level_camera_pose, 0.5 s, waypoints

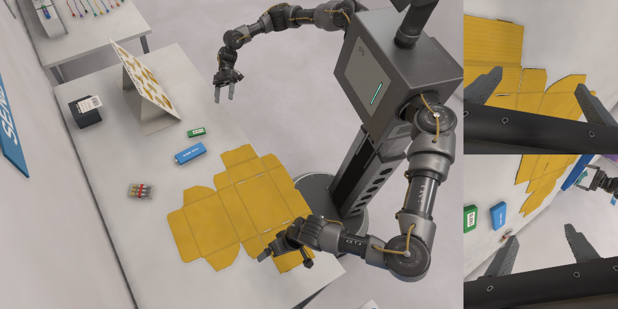R -36 1116 1020, -7 33 -94, 76 -59 -27, 70. L 148 1184 352, -35 93 -4, -86 -34 -38, 110. Base. Camera 1289, 0 84 54, 100 0 0
R491779505493533406576441473070 L537796338465593496414466462110 B500500500

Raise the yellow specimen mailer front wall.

R476794464511551415597474497070
